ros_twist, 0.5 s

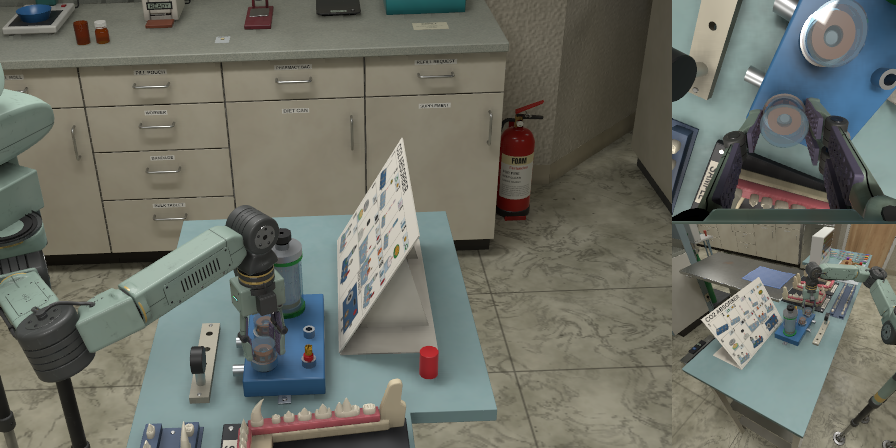R 674 138 87, 0 0 -100, 54 84 0, 44. Base. Camera 1444 -910 1090, -43 75 -50, 87 49 -3

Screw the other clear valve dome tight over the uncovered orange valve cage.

twist: {linear: {x: 0.001, y: 0.000, z: -0.003}, angular: {x: 0.00, y: 0.00, z: -1.01}}
gripper: {position: 0.041}
cmd_vel: {linear: {x: 0.000, y: 0.000}, angular: {z: 0.000}}
